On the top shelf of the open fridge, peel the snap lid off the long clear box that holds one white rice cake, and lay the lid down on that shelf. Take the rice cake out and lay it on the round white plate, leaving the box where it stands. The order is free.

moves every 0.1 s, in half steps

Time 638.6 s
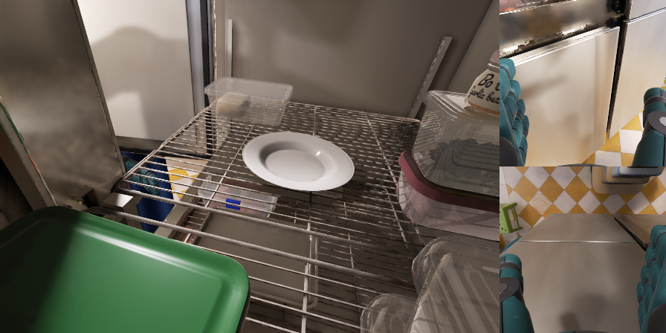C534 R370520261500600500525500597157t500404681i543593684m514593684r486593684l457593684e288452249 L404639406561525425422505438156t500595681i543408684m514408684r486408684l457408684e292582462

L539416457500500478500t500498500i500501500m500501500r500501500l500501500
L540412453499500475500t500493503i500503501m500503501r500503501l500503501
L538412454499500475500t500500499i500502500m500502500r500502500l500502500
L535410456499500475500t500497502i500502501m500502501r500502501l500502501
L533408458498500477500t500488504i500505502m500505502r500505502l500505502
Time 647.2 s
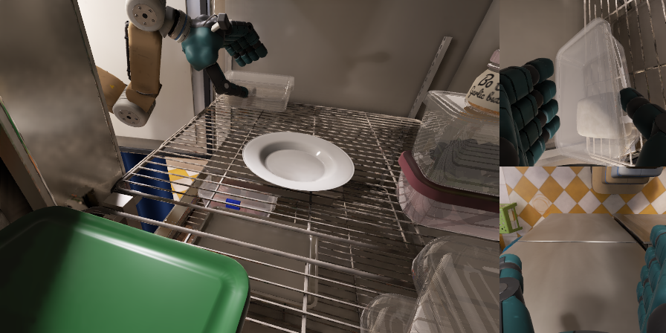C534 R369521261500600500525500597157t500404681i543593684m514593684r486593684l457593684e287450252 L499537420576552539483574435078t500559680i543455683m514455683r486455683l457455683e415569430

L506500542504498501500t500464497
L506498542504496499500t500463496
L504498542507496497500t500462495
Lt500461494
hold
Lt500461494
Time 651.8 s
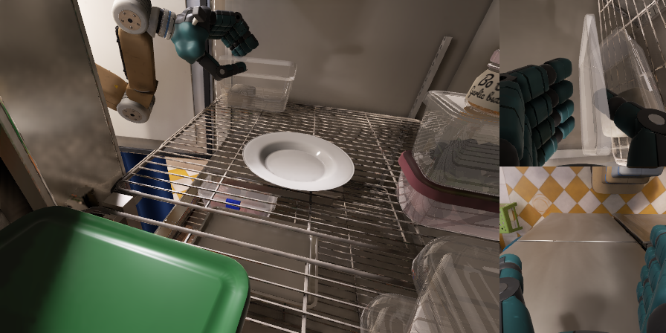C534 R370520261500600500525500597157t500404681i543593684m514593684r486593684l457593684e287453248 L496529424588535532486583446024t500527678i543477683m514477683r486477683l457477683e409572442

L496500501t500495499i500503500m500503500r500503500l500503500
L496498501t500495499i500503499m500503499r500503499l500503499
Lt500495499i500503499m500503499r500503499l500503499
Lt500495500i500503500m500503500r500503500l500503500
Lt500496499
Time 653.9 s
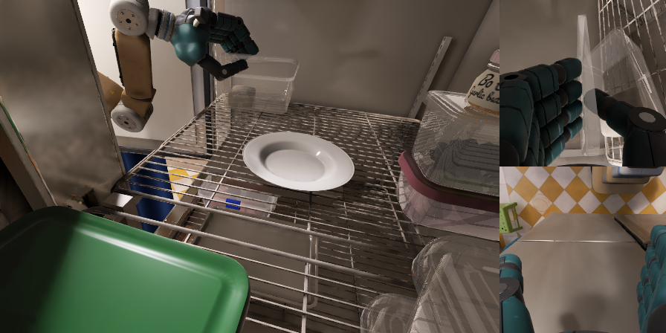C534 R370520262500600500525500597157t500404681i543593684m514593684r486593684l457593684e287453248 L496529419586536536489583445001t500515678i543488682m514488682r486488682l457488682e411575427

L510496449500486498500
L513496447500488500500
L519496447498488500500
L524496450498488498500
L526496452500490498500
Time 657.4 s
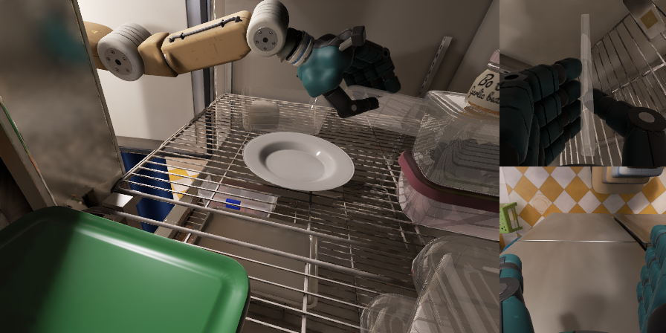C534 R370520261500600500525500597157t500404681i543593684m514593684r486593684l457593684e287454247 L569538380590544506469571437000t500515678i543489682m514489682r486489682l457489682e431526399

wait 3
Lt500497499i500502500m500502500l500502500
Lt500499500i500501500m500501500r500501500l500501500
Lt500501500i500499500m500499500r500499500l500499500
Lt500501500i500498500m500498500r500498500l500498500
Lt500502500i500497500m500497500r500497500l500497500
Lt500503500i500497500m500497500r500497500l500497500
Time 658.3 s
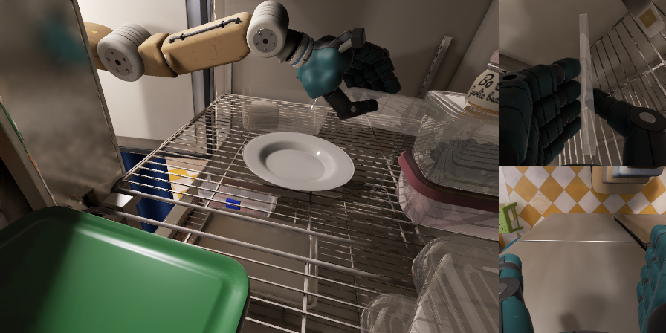C534 R370520261500600500525500597157t500404681i543593684m514593684r486593684l457593684e287453247 L569538380589544506469571437005t500517678i543486683m514486683r486486683l457486683e431526399

Lt500507500i500492500m500492500r500492500l500492500
Lt500514501i500489500m500489500r500489500l500489500
Lt500517501i500488500m500488500r500488500l500488500
Lt500519502i500487501m500487501r500487501l500487501
Lt500520501i500485501m500485501r500485501l500485501
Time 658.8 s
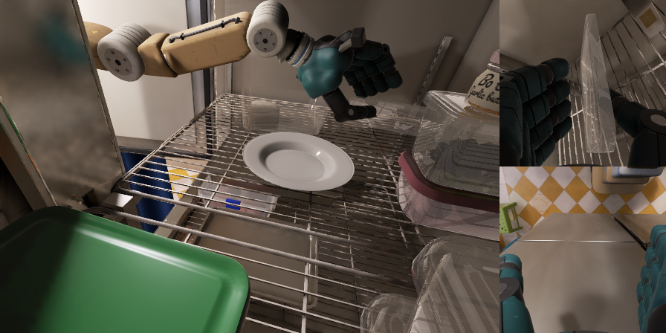C534 R370520261500600500525500597157t500404681i543593684m514593684r486593684l457593684e287454247 L569538380589544506469571437037t500534680i543471683m514471683r486471683l457471683e431525399

Lt500522501i500478501m500478501r500478501l500478501
Lt500524501i500481501m500481501r500481501l500481501
Lt500525500i500480501m500480501r500480501l500480501
Lt500524500i500478500m500478500r500478500l500478500
Lt500520499i500477499m500477499r500477499l500477499
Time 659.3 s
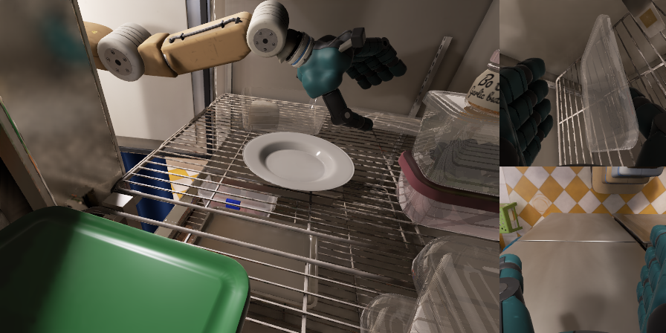C534 R370520261500600500525500597157t500404681i543593684m514593684r486593684l457593684e287454247 L569538380589544506469571437099t500565681i543440685m514440685r486440685l457440685e431525399

Lt500518500i500481499m500481499r500481499l500481499
Lt500521499i500480499m500480499r500480499l500480499
Lt500523499i500479499m500479499r500479499l500479499
Lt500519499i500481499m500481499r500481499l500481499
hold
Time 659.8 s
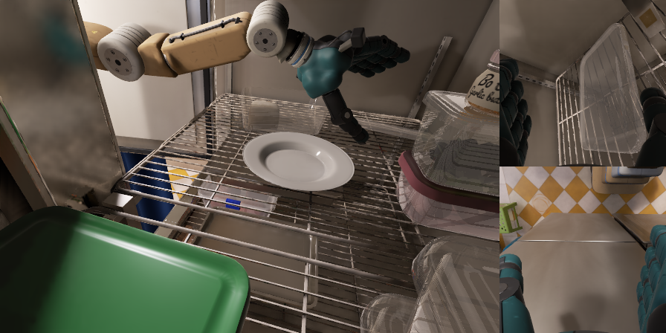C534 R370520261500600500525500597157t500404681i543593684m514593684r486593684l457593684e287454247 L569538380589544506469571437156t500593680i543409683m514409683r486409683l457409683e431525399

Lt500505500i500496500m500496500r500496500l500496500
Lt500502500i500499500m500499500r500499500l500499500
Lt500501500
hold
hold
L489498504
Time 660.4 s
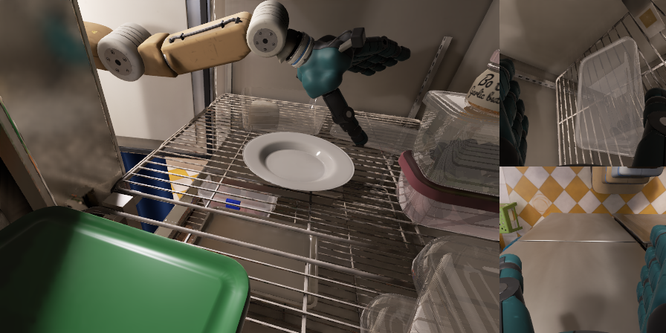C534 R370520261500600500525500597157t500404681i543593684m514593684r486593684l457593684e287454247 L569538380589544506469571437156t500597680i543407683m514407683r486407683l457407683e431525399

L487496502
L484494499
L480488498
L480476500
L481458502
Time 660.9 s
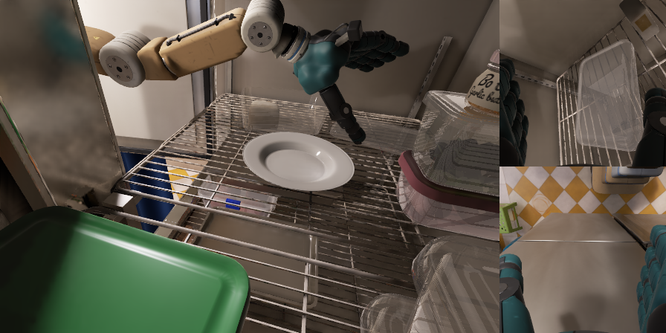C534 R370520261500600500525500597157t500404681i543593684m514593684r486593684l457593684e287454247 L566535379589544506469571437156t500597680i543407683m514407683r486407683l457407683e431529400

L483440505
L483430505504502501500
L482430498514510501500
L482440490526518501500t500499500i500501500m500501500r500501500l500501500
L481448482540526502500
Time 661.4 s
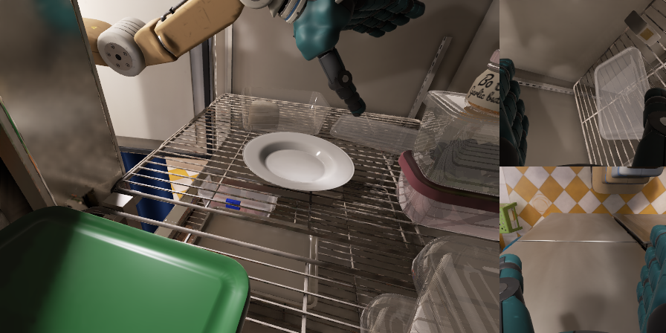C534 R370520261500600500525500597157t500404681i543593684m514593684r486593684l457593684e287454247 L563518376590544503462579452156t500596680i543407683m514407683r486407683l457407683e431523400

L480456476551532502500
L480466476555536501500t500499500i500501500m500501500r500501500l500501500
L482470476557538501500
L481474482557538501500t500499500i500501500m500501500r500501500l500501500
L481476484557538499500t500499500
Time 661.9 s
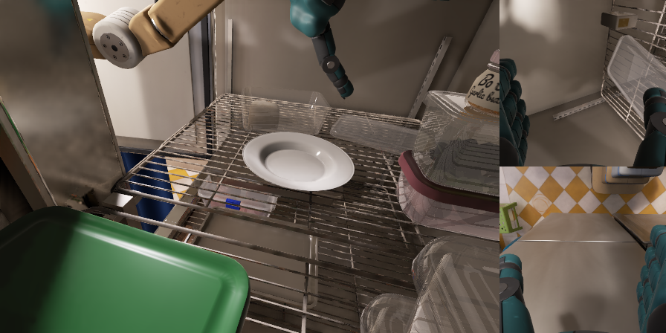C534 R370520261500600500525500597157t500404681i543593684m514593684r486593684l457593684e287453247 L559510369589546496455588514156t500594680i543409683m514409683r486409683l457409683e431518398

L482482488555538499500t500497502i500502501m500502501r500502501l500502501
L482486490555538501500t500499500i500501500m500501500r500501500l500501500
L481490494557536501500t500497501i500502500m500502500r500502500l500502500
L480494496557538501500t500499499
L482498498555538503500t500499500
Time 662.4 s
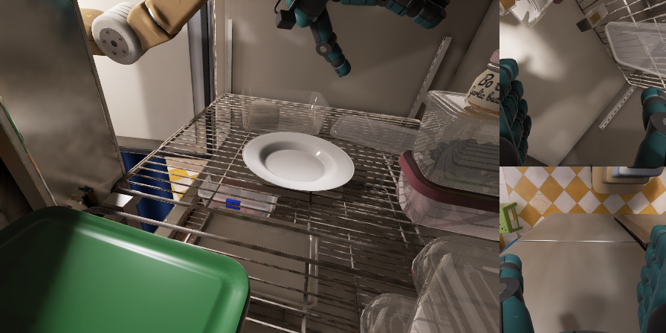C534 R370520261500600500525500597157t500404681i543593684m514593684r486593684l457593684e287453247 L555508365585551490471563572155t500592681i543411684m514411684r486411684l457411684e431516399

L483500503555538503500t500496502i500502501m500502501r500502501l500502501
L482504507555540503500t500499500i500501500m500501500r500501500l500501500
L482508511555540503500t500497501i500502500m500502500r500502500l500502500
L481512515554540505500t500502499i500499500m500499500r500499500l500499500
L480514516554540505500t500498500i500501500m500501500r500501500l500501500
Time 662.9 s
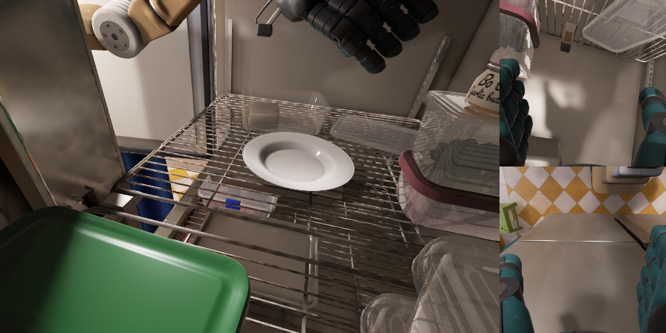C534 R370520261500600500525500597157t500404681i543593684m514593684r486593684l457593684e287453247 L551511366578561487504516599152t500590682i543412684m514412684r486412684l457412684e432513400

L478516520552542506500t500501499
L477518524551542508500i500501500m500501500r500501500l500501500
L476520528551544510500t500497501i500502500m500502500r500502500l500502500
L474522529551544512500t500500499i500499499m500499499r500499499l500499499
L471524535548544514500t500499500i500501500m500501500r500501500l500501500
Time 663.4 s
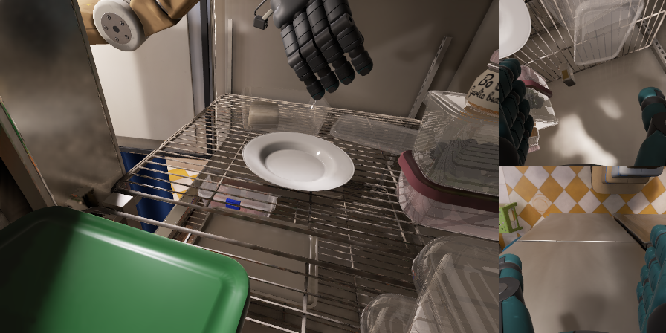C534 R370520261500600500525500597157t500404681i543593684m514593684r486593684l457593684e287453247 L545517372567574489546471584149t500589682i543414684m514414684r486414684l457414684e432510402

L466526538546546515500t500501499
L464526540544548517500
L461524541543550519500t500497501i500502500m500502500r500502500l500502500
L456524546540550522500t500501500i500499500m500499500r500499500l500499500
L452522547538550524500t500497501i500501500m500501500r500501500l500501500
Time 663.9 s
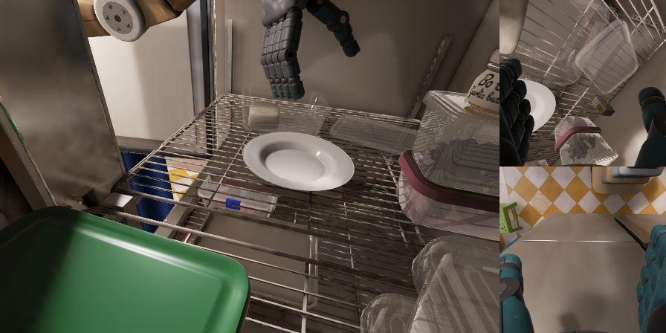C534 R370520261500600500525500597157t500404681i543593684m514593684r486593684l457593684e287453247 L536525383548588494583457536148t500589681i543415684m514415684r486415684l457415684e432505405

L448522547534548525500t500500499
L448518545528544524500t500499500i500501500m500501500r500501500l500501500
L458512537520534520500t500496501i500502500m500502500r500502500l500502500
L469508524513522515500t500491503i500504501m500504501r500504501l500504501
L477502512507510507500t500501500i500499500m500499500r500499500l500499500
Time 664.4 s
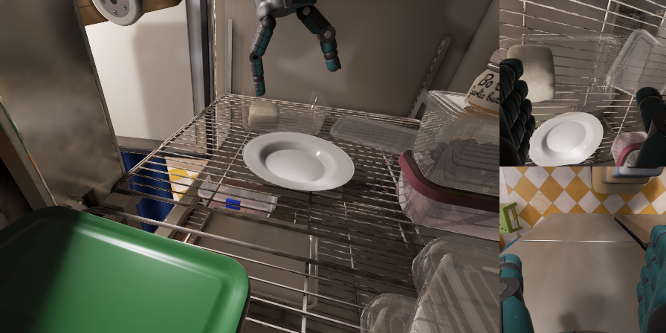C534 R370520261500600500525500597157t500404681i543593684m514593684r486593684l457593684e287453247 L527529392530595500595470498141t500584683i543418684m514418684r486418684l457418684e431498406

Lt500498500i500501500m500501500r500501500l500501500
Lt500504498i500499499m500499499r500499499l500499499
L489500504t500501499
Lt500496500i500502500m500502500r500502500l500502500
Lt500501499i500499500m500499500r500499500l500499500
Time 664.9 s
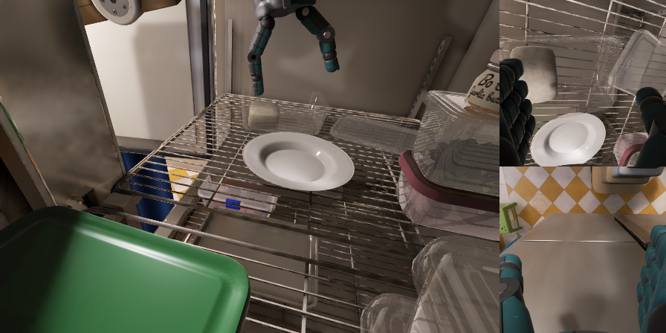C534 R370520261500600500525500597157t500404681i543593684m514593684r486593684l457593684e287453247 L526529392529596500596471498140t500584682i543418684m514418684r486418684l457418684e431497405

Lt500502499
hold
R494494501
R494488501e510478512 L489502504e504506503
R493478503e510466512 Le507512505
R495470503e509460518 Le504502501
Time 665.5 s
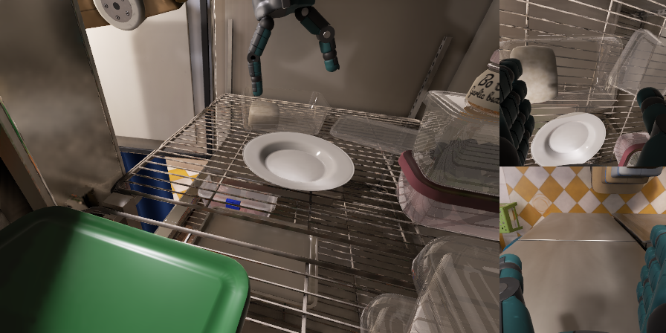C534 R370517261500600500525500597157t500404681i543593684m514593684r486593684l457593684e287452247 L526529391530595500595470498144t500586681i543416684m514416684r486416684l457416684e432500406

R495466503e510450512 Le505498503
R495468503e511450508 L493496505e503494505
R493476503e510460510 L493500505e502490500
R494482501e509470514
R494490501e509478514
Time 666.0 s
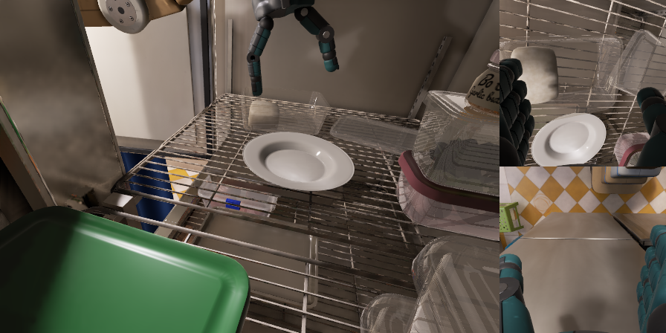C534 R370511261500600500525500597157t500404681i543593684m514593684r486593684l457593684e287444247 L526529392530596500596470498145t500586681i543416684m514416684r486416684l457416684e433502408

hold
hold
hold
L489506506500500502500t500499500
L484518509498502508500t500496501i500502500m500502500r500502500l500502500
L480532510497502514500t500501500i500500499m500500499r500500499l500500499
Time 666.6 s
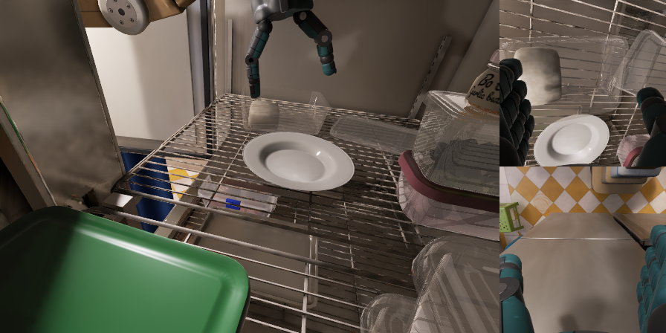C534 R370511261500600500525500597157t500404681i543593684m514593684r486593684l457593684e287444247 L525531392527596500596473498143t500585681i543416684m514416684r486416684l457416684e433502409

L477536512499500514500t500498500i500501500m500501500r500501500l500501500
L473536511500500512500t500500499i500502500m500502500r500502500l500502500
L474530509500502508500t500499500i500502501m500502501r500502501l500502501
L480522506t500497501i500503501m500503501r500503501l500503501
L485520503t500499500i500499500m500499500r500499500l500499500
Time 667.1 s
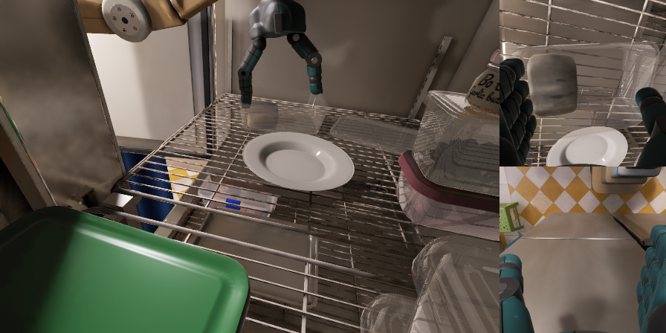C534 R370511261500600500525500597157t500404681i543593684m514593684r486593684l457593684e287444247 L520540394518598499598482497139t500584681i543419684m514419684r486419684l457419684e433507410

L487512504499498494500t500498500i500501500m500501500r500501500l500501500
L485502503498498487500t500496501i500501500m500501500r500501500l500501500
L483496505498500479500t500495501i500502500m500502500r500502500l500502500
L481490504497500473500t500497501
L478490506498500471500t500496501i500502500m500502500r500502500l500502500
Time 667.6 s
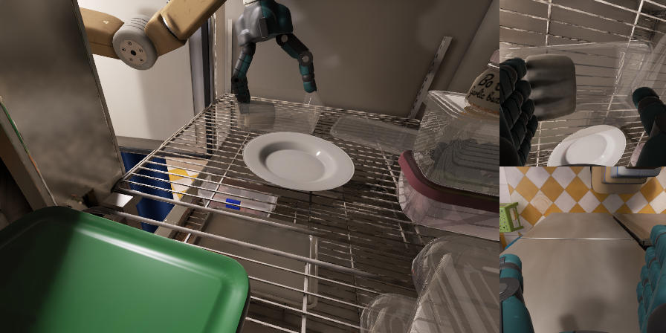C534 R370511261500600500525500597157t500404681i543593684m514593684r486593684l457593684e287444247 L518540394532595499595468498133t500580682i543421684m514421684r486421684l457421684e431524417

L481490504497500473500t500498500i500501500m500501500r500501500l500501500
L487496504499500484500t500496500i500501500m500501500r500501500l500501500
L493504503500500498500t500496500i500501500m500501500r500501500l500501500
L498512502501500516500i500502500m500502500r500502500l500502500
L500518502500502529500t500500499i500501500m500501500r500501500l500501500
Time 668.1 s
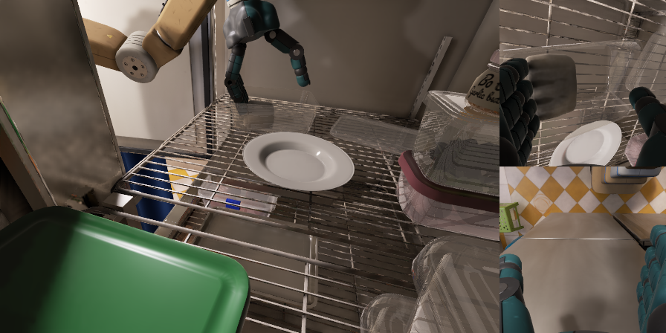C534 R370511261500600500525500597157t500404681i543593684m514593684r486593684l457593684e287444247 L515540394538592499592462498126t500576682i543424684m514424684r486424684l457424684e430530419

L500520502502502531500t500498500i500501500m500501500r500501500l500501500
L497518504503500527500t500500499
L493518503501500516500
L491518502500500508500t500499500i500501500m500501500r500501500l500501500
L493518503501500504500t500498500i500502500m500502500r500502500l500502500
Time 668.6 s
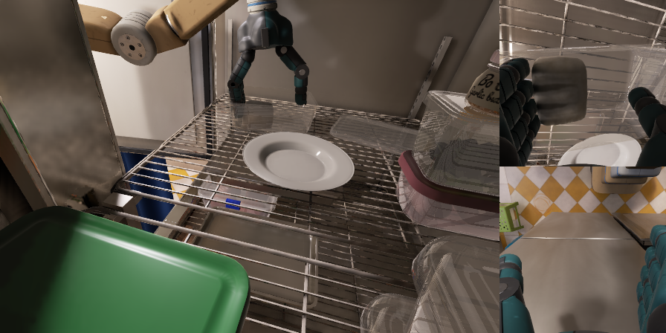C534 R370511261500600500525500597157t500404681i543593684m514593684r486593684l457593684e287444247 L515547394517599499599483497124t500575681i543425684m514425684r486425684l457425684e432519414

L497518504499498504500t500499500
L501516504499498504500t500497500i500502500m500502500r500502500l500502500
L501512504t500499500i500501500m500501500r500501500l500501500
L501506504500500500500t500498500
L499502504500498502500t500501500
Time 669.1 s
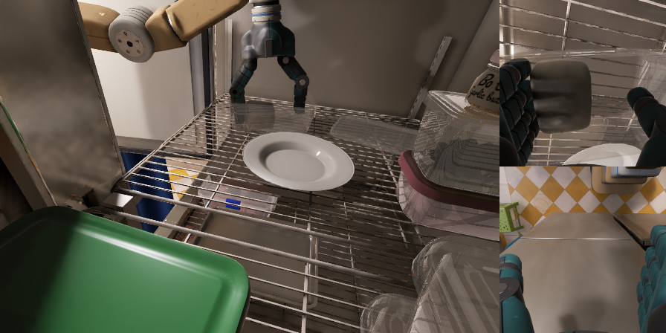C534 R370511261500600500525500597157t500404681i543593684m514593684r486593684l457593684e287444247 L516551394513599499599487498121t500573681i543427684m514427684r486427684l457427684e432517412

L497500504501498504500t500499500
L498502502t500501500
L496502501500500502500t500499500
L495500503500500502500t500501500
L493500505499500504500t500499500
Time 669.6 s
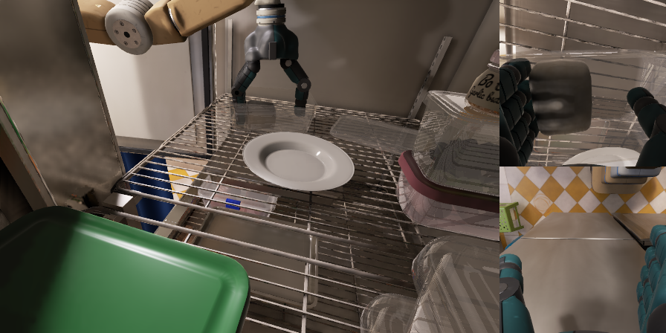C534 R370511261500600500525500597157t500404681i543593684m514593684r486593684l457593684e287444247 L516552394509600499600491499121t500573681i543427684m514427684r486427684l457427684e433512410

L489502504t500501500
L489500504500500502500t500497500i500502500m500502500r500502500l500502500
L489500504499500504500t500499500
L489498504t500501499i500500499m500500499r500500499l500500499
Lt500497499i500505499m500505499r500505499l500505499
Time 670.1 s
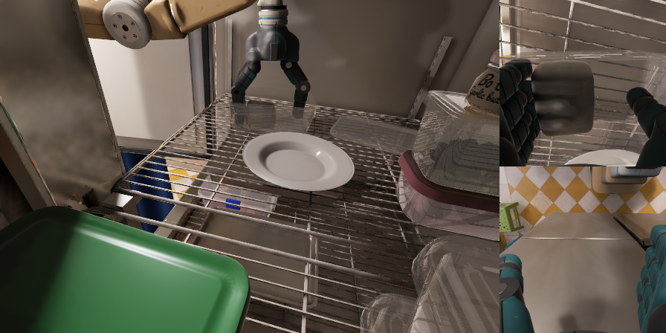C534 R370511261500600500525500597157t500404681i543593684m514593684r486593684l457593684e287444247 L516553394506600499600494499118t500572681i543428684m514428684r486428684l457428684e433510409

L491500502t500491499i500510499m500510499r500510499l500510499
Lt500490499i500512500m500512500r500512500l500512500
Lt500489499i500513500m500513500r500499500l500513500
Lt500489500i500513500m500513500l500513500
Lt500488500i500512500m500512500l500512500
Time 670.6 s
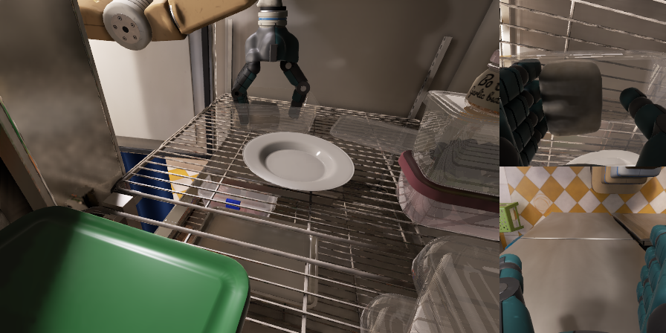C534 R370511261500600500525500597157t500404681i543593684m514593684r486593684l457593684e287444247 L515553394506600499600494499095t500562680i543440683m514440683r486440683l457440683e433510409

Lt500488500i500512500m500512500l500512500
Lt500490500i500512500m500512500l500512500
Lt500495500i500511500m500511500l500511500
Lt500499500i500500499m500500499r500500499l500500499
Lt500498500i500500499m500500499r500500499l500500499
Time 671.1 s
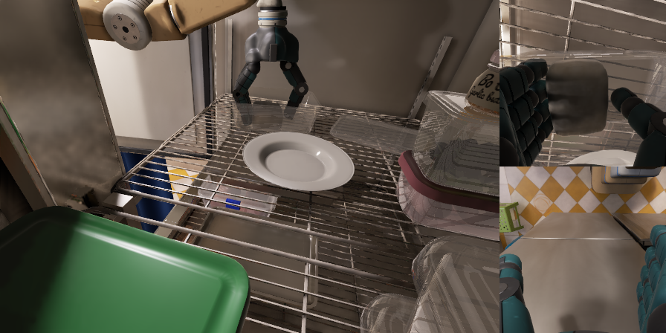C534 R370511261500600500525500597157t500404681i543593684m514593684r486593684l457593684e287444247 L515553394506600499600494499078t500551680i543447684m514447684r486447684l457447684e433510409

Lt500495500i500501500m500501500r500501500l500501500
Lt500492499i500504500m500504500r500504500l500504500
hold
Lt500493499i500504500m500504500r500504500l500504500
Lt500494500i500505500m500505500r500505500l500505500
hold
Lt500494500
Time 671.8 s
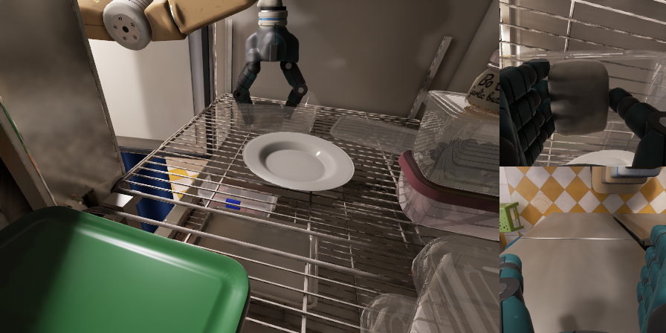C534 R370511261500600500525500597157t500404681i543593684m514593684r486593684l457593684e287444247 L516553394506600499600494499068t500545680i543451684m514451684r486451684l457451684e433510409

Lt500493500i500504500m500504500r500504500l500504500
Lt500493499l500504499
Li500505499m500505499r500504499l500505499
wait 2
L491496504
Lt500493499i500504500r500503500l500504500
hold
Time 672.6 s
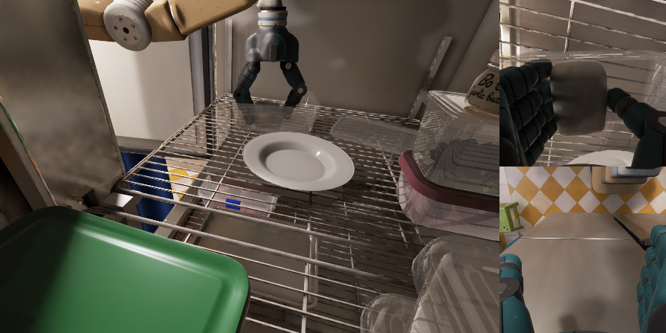C534 R370511261500600500525500597157t500404681i543593684m514593684r486593684l457593684e287444247 L515553394506600499600494499062t500542680i543454683m514454683r486454683l457454683e433510410

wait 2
Lt500493499i500504500m500504500r500503500l500504500
L491494502500500498500
L489490504501500494500
L486484507498502487500
L487480512498506479500
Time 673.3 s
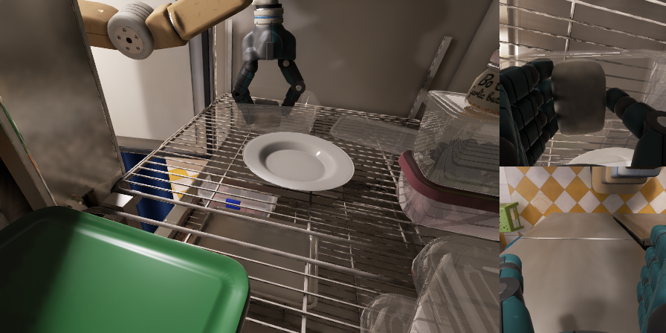C534 R370511261500600500525500597157t500404681i543593684m514593684r486593684l457593684e287444247 L515552394511599499599489498060t500541680i543455683m514455683r486455683l457455683e432518413

L490480518497508473500i500504500r500503500l500504500
L489480524496512471500
L486482530496514471500
L479486533497512475500
L471490533498512481500
